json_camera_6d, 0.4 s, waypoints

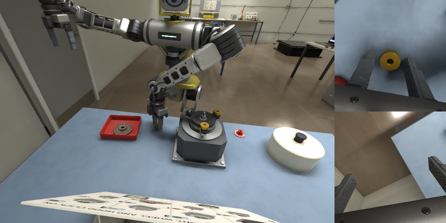R -470 -303 703, -2 82 58, 90 27 -35, 110. L -47 62 744, -3 82 58, 51 51 -69, 44. Base. Camera 498, 2 -82 -57
{"right": {"position": [-0.470, -0.303, 0.703], "rotation": [0.436, -0.511, 0.741, 0.900, 0.266, -0.346], "gripper": 0.110}, "left": {"position": [-0.047, 0.062, 0.744], "rotation": [0.859, -0.276, 0.431, 0.510, 0.508, -0.694], "gripper": 0.044}, "base": [0.000, 0.000, 0.000]}

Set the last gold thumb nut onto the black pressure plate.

{"right": {"position": [-0.470, -0.303, 0.703], "rotation": [0.436, -0.511, 0.741, 0.900, 0.266, -0.346], "gripper": 0.110}, "left": {"position": [-0.047, 0.066, 0.747], "rotation": [0.859, -0.275, 0.432, 0.511, 0.509, -0.693], "gripper": 0.044}, "base": [0.000, 0.000, 0.000]}
